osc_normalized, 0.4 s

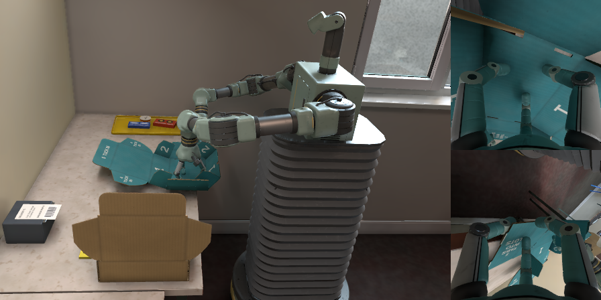R 440 -287 790, 1 65 -76, 2 76 65, 38, tips 0 -27 146, 23 13 146, -23 14 146. L 503 3 796, 1 -1 -100, 66 75 0, 63, tips 0 39 145, 34 -18 144, -36 -21 145. Base. Camera 547 1366 1627, -12 -88 -46, -99 9 8

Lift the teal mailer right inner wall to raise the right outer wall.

[0.005, -0.037, 0.115, 0.000, 0.000, 0.000, 1.00, 0.000, 0.110, -0.046, -0.143, -0.076, -0.073, 0.137, -0.081, -0.062, 0.000, 0.000, 0.000, 0.000, 0.000, 0.000, -0.04, 0.000, 0.000, 0.000, 0.000, 0.000, 0.000, 0.000, 0.000, 0.000, 0.000, 0.001, 0.001]
